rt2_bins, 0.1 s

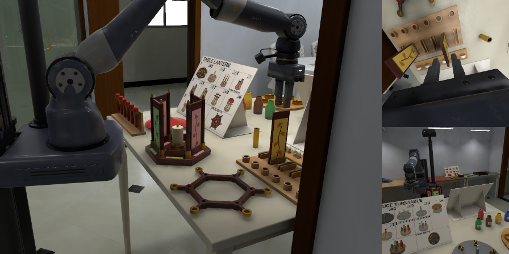R 659 54 213, 0 0 -100, -28 96 0, 28. Base. Camera 216 -892 483, 16 93 -33, 99 -16 1

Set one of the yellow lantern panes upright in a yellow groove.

0 128 128 122 128 128 128 190 128 128 128
